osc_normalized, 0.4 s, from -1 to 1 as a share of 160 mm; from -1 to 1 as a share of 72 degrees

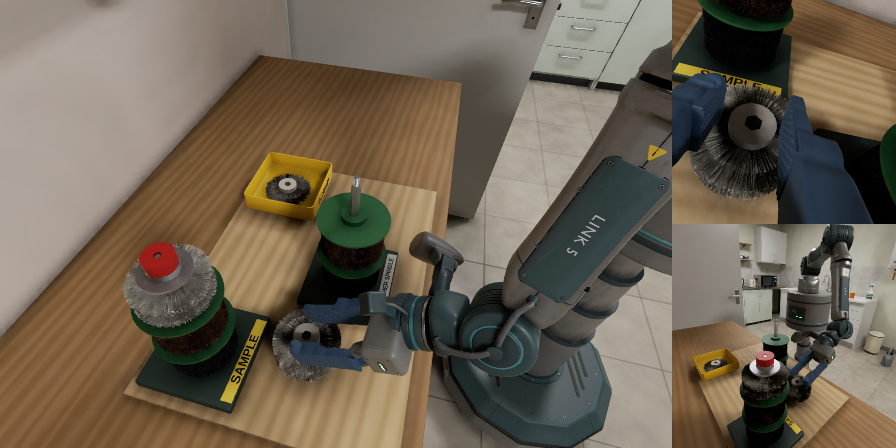R 660 358 951, 86 -21 -47, -22 -97 2, 43. Camera 604 626 1443, 7 -67 -74, -99 -11 1

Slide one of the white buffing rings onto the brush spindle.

[0.038, 0.008, -0.056, 0.000, 0.000, 0.000, 0.04]
